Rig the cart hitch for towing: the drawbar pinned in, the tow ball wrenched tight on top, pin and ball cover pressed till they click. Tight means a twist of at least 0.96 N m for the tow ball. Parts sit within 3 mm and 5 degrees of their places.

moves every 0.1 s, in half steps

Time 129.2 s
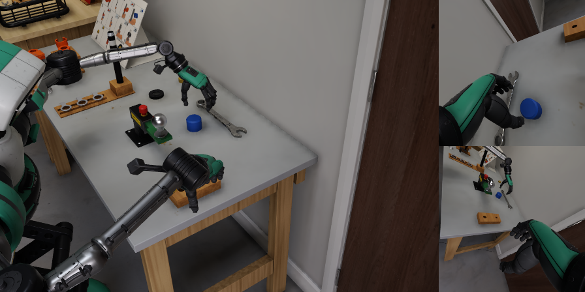C538 R479676433502599514517486597066t515506625i521588626m504588626r488588621l473587609e420646343 L469716587500600501408499540072t515496624i521409625m504409625r487408622l472406607e368670576

L473516486498542499500
L484516492497524501500
L492514498497510501500
hold
hold
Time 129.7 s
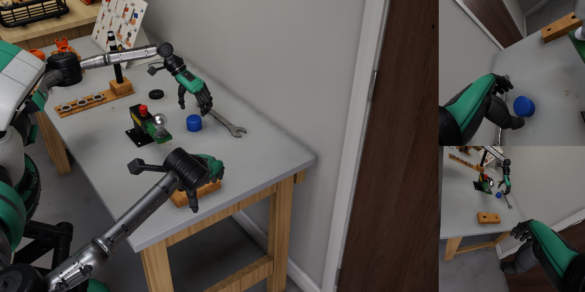C538 R479676433502599514517486598066t515506625i521588626m504588626r488588621l473587609e420646343 L466719585500600500415500553073t515497624i521409625m504409625r487408622l472406607e368671576

hold
L497518498
L495536497
L492544498
L496540500e497502501
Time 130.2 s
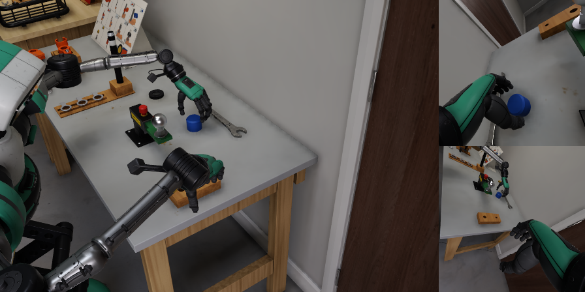C538 R479676433502599514517486598066t515506625i521588626m504588626r488588621l473587609e420646343 L465726585500600500415500553073t515497624i521409625m504409625r487408622l472406607e368672576

L497536501
L498530499
L498524499
L500516500
hold
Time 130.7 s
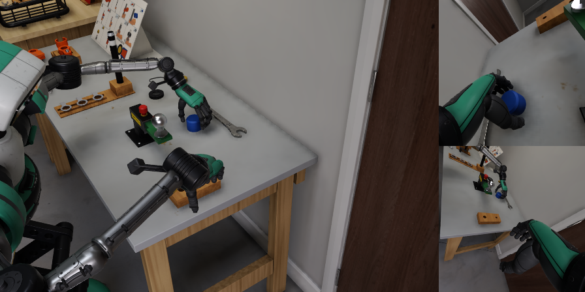C538 R479676433502599514517486598066t515506625i521588626m504588626r488588621l473587609e420646343 L465733585500600500415500553073t515497624i521409625m504409625r487408622l472406607e368674576

hold
hold
Lt500494500i500506500m500506500r500505500l500511502
L498496499t500488500i500511500m500511500r500511500l500516502
Lt500488500i500512500m500512500r500512500l500508501
L500496500t500495500i500506500l500501500
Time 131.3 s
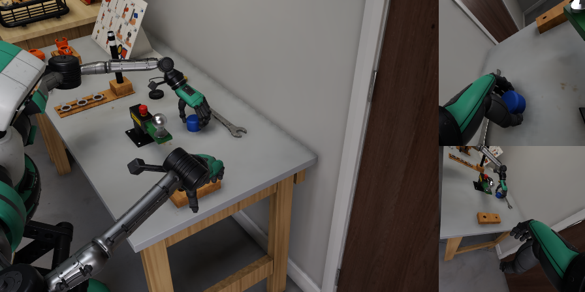C538 R479676433502599514517486598066t515506625i521588626m504588626r488588621l473587609e420646343 L465732585500600500415500553053t515487624i521419625m504419625r487418622l472420609e368673576

Lt500489499i500506500m500503500r500506500l500502500
Lt502470494i500514498m500507499r500504500
Lt504454484i500523494m500512497
Lt505455482i499526493m500514496
Lt505454481i499530492m501519495r500503500l500503500
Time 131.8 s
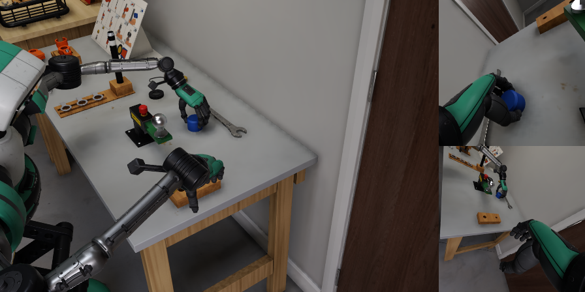C538 R479676433502599514517486598066t515506625i521588626m504588626r488588621l473587609e420646343 L465732585500600500415500553045t516480624i521421625m503419625r487424622l472422609e368673576

Lt504458483i499529492r500505500l500505500
Lt503463487i499525495m501518496r501506499
L500498500t501470491i498520496m501514497
L500490500t500477494i499516497m501511498r500504499
L498480499t499485497i499511499m501508499r500501500
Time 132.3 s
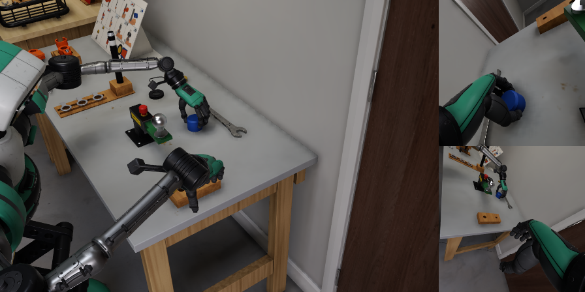C538 R479676433502599514517486598066t515506625i521588626m504588626r488588621l473587609e420646343 L465732585500600500415500553046t516482624i521422625m503420625r488426622l472426609e368673576

L498466499t498489498i499509499m501507499
L498452496t498491499i499507499m501506499
L495438492500502500500t499488499i499508499m501507499
L491426485t501480496i499511498m501509498
L486416473500504500500t503469492i499516497m500511497r500502500
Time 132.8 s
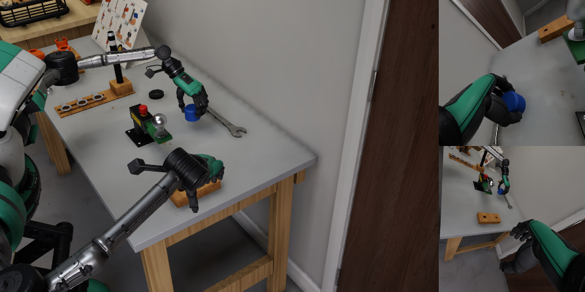C538 R479676433502599514517486598066t515506625i521588626m504588626r488588621l473587609e420646343 L464718583500600500416500554047t514484625i521423625m504421626r488427622l472426609e365670577

L480412460t503467491i499517496
L473412448500506500500t502469492i499517497r500503499
L468414441499508502500t502471493i499516497
L467418435499508502500t501473493
L466422430499508502500t501476495i499514498m501510498r500501500
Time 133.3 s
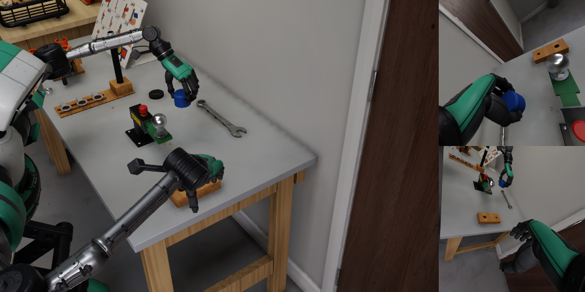C538 R479676433502599514517486598066t515506625i521588626m504588626r488588621l473587609e420646343 L458696569500600500419500558046t516483624i521423625m503421625r487427621l472426609e358664578

L463428423500508500500t500478495i500512498m501509498
L460436419500510500500t500480496i500511498m501508498
L459448418499510502500t500482496i499510498
L459464421499510502500
L465484431497508501500t500478496i499512498m501509498
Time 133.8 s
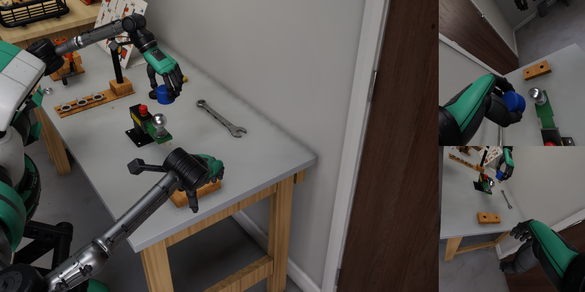C538 R479676433502599514517486598066t515506625i521588626m504588626r488588621l473587609e420646343 L447681549500600501424500565047t515484624i521423625m504421625r487427622l472426609e353661578

L472502443497506501500t501471493i499515497m501510498r501502500
L482514461t502466490i499518496m501512497
L489520477499502502500r501503499
L495516490t501467491r500503499
L499510497t501469492i499517497
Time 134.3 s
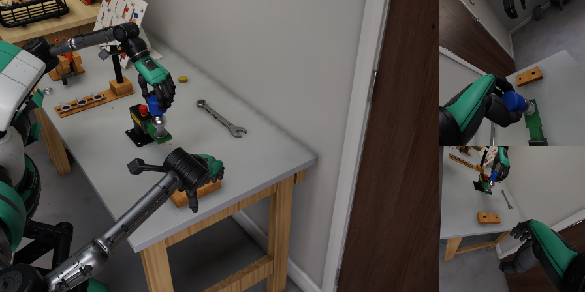C538 R479676433502599514517486598066t515506625i521588626m504588626r488588621l473587609e420646343 L443684539500600500426500567046t515483624i521424625m504421625r488427622l472426609e350660578

Lt501472493i499515497m501511497r500502500
Lt500477495i499512498m501508498r500501500
Lt500481496i499510498
Lt500483497i499509499
hold
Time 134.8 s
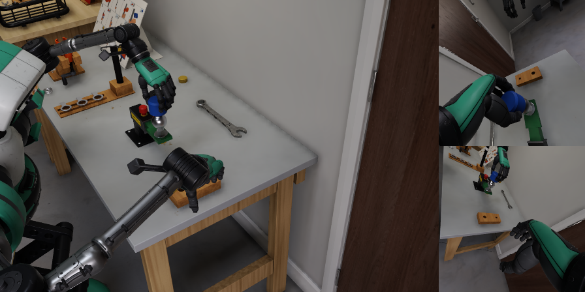C538 R479676433502599514517486598066t515506625i521588626m504588626r488588621l473587609e420646343 L443684540500600500426500567047t515484624i521423625m504421625r487427622l472426609e350660578

Lt500479496i499512498m501509498
Lt501472494i499515497m501510498r501502500
Lt501469493i499516497m501511498
L497500501t501469492
L497506501501500498500t501471493r500503499
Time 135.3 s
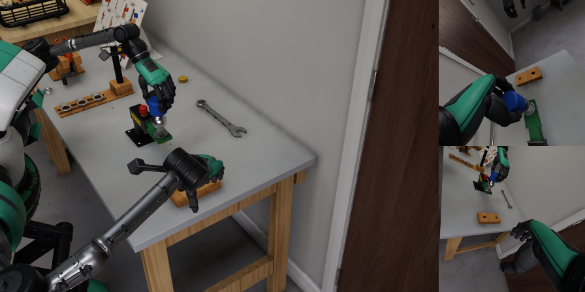C538 R479676433502599514517486598066t515506625i521588626m504588626r488588621l473587609e420646343 L443685540500600500426500567046t515483624i521423625m504421625r488427622l472426609e350660578

L497514498499500497500t501473493i499515497
L497518498t501474494i499514497
L498518499t501476495m501510498r500502500
L498518499501500498500t500477495i499513498
L498520499t500478495i499512498m501509498
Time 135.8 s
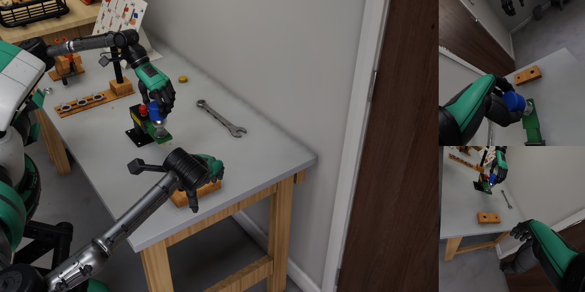C538 R479676433502599514517486598066t515506625i521588626m504588626r488588621l473587609e420646343 L442689539501600500426501567046t515483624i521424625m504421625r487427622l472426609e347660578

L500522500t500479496i499511498
L500522500
L500524500t501477495i499512498
L500524500t501475495i499513498m501510498
L500522500
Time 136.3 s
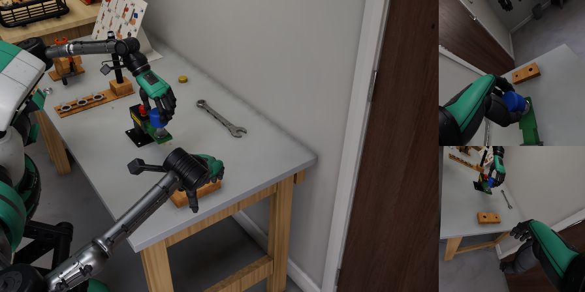C538 R479676433502599514517486598066t515506625i521588626m504588626r488588621l473587609e420646343 L443695539501600500426501567046t515484624i521424625m504421625r487427622l472426609e346659578

L498520499t501474494
L498518499t501475494
L499518502
L499524502
L499530502t501473494i499515497m501511497r501503499
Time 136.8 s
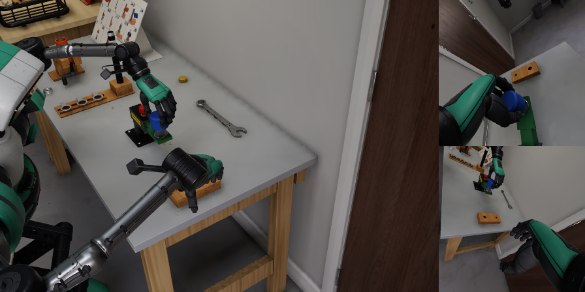C538 R479676433503599514517486597066t515506625i521588626m504588626r488588621l473587609e420646343 L443698539503600500426502567046t515483624i521423625m504421625r487427622l472426609e345659578

L499532502t502471493i500516497m500510498r501505499
L499532502t503469492i500516497m500510498
Lt503467491i499517497m500511499
hold
Lm501511498
Lt502468492i499516497
Lt502471492i499515497m501510498
Lt502473494i499514498m501509499r500504499
Lt501475495i499512498r500503499
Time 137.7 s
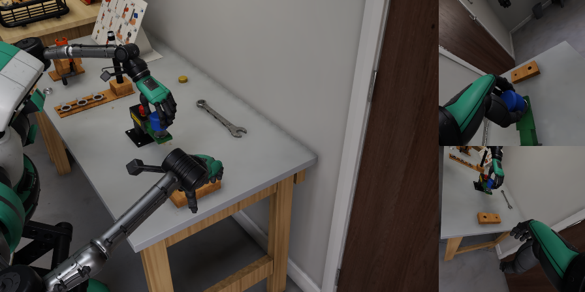C538 R479676433503599514517486597066t515506625i521588626m504588626r488588621l473587609e420646343 L443699539503600500426502567045t516483624i522424625m503421625r487428621l472426609e345659578

L501514503t501476495m501508499
L501502503
L501494503t501477495r501502500
L499488502t501475495
L499486502
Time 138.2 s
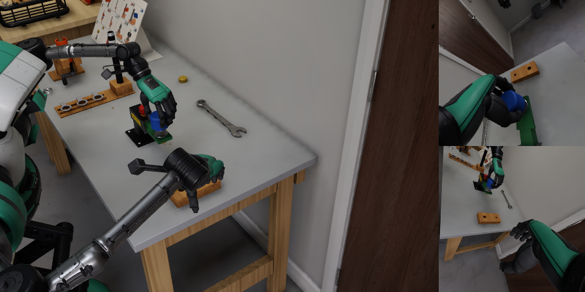C538 R480676433502599514517486598066t515506625i521588626m504588626r488588621l473587609e420646343 L442698539501600500426501567046t516483624i522424625m504421625r487427622l472426609e345660578

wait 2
Lt500478495i499512498r500504499
Lt500480496i499511498r500503499
hold
Lt500485498i499508499m500506499
L498494499t500495500i500503500m500502500r500501500
L498498499t500500499i500499500m500499500r500499500l500499500
Lt500501500i500499500m500499500r500498500l500498500
Lt500501500i500498500m500498500r500497500l500497500
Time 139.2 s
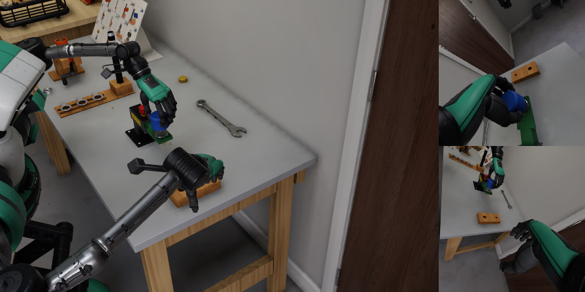C538 R479676433502599514517486598066t515506625i521588626m504588626r488588621l473587609e420646343 L443698539502600500426501567050t516485624i522422626m503419626r487426622l472426609e345659578

Lt500502500i500498500m500498500r500497500l500497500
Lt500506500i500495500m500494500r500493500l500493500
Lt499511500i499490500m500490500r500487500l501488500
L500498500t499512500i499488500m501489500r501485500l501487499
L500486500m501494499
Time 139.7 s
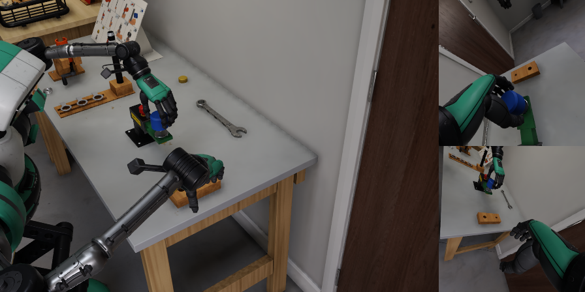C538 R479676433502599514517486598066t515506625i521588626m504588626r488588621l473587609e420646343 L443697539502600500426501567071t515495625i521411626m504408626r487412622l472411609e345659578

L498472499m500499499l500495498
L496460500
L491456499m500501500
L480452497
L470450496
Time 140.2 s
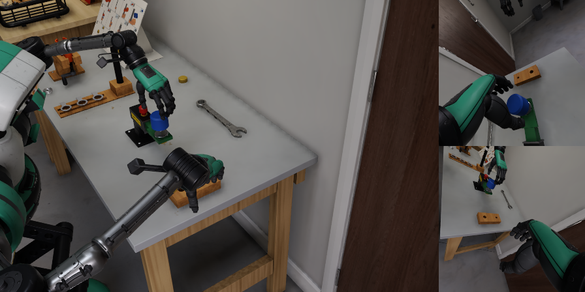C538 R479676433502599514517486598066t515506625i521588626m504588626r488588621l473587609e420646343 L441688539502600500426501567077t515499625i521407626m504407625r488407622l473410609e345659578

L455450493
L442452491e456492494
L435454488e448492489
L434456490e447492486
L440464491
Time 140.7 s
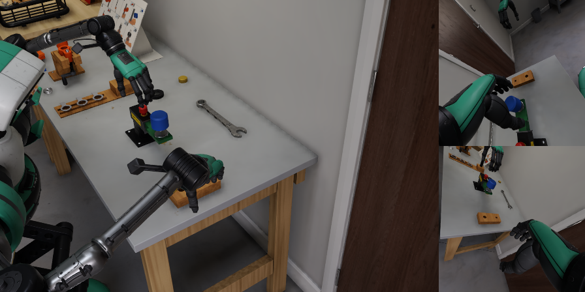C538 R479676433502599514517486598066t515506625i521588626m504588626r488588621l473587609e420646343 L426675537502600500426501567077t515499625i521407626m504408625r488407622l473410609e333655575

L451472491
L466480493
L479486496
hold
L497498501
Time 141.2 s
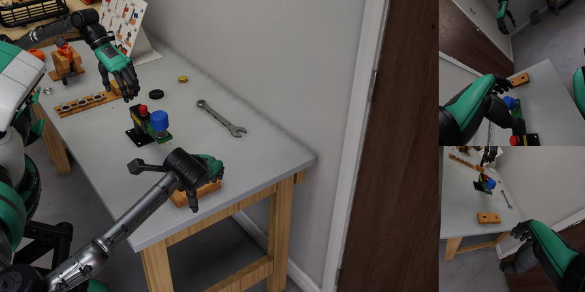C538 R479676433502599514517486598066t515506625i521588626m504588626r488588621l473587609e420646343 L418670535502600500426501567077t515499625i521407626m504408625r488407622l473410609e327655573

hold
hold
hold
hold
hold
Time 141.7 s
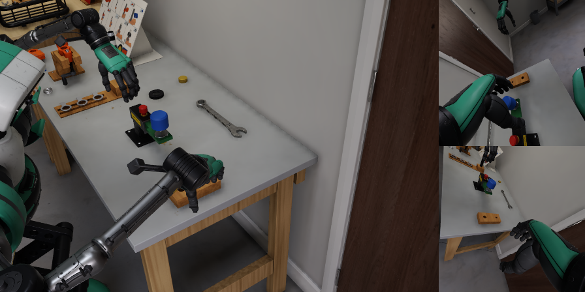C538 R479676433502599514517486598066t515506625i521588626m504588626r488588621l473587609e420646343 L418670535502600500426501567077t515499625i521407626m504408625r488407622l473410609e327655573

hold
hold
hold
hold
hold
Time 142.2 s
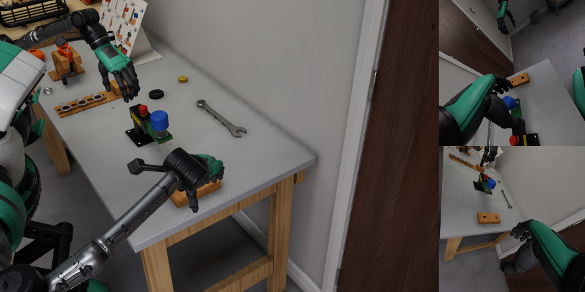C538 R479676433502599514517486598066t515506625i521588626m504588626r488588621l473587609e420646343 L418670535502600500426501567077t515499625i521407626m504408625r488407622l473410609e327655573

done
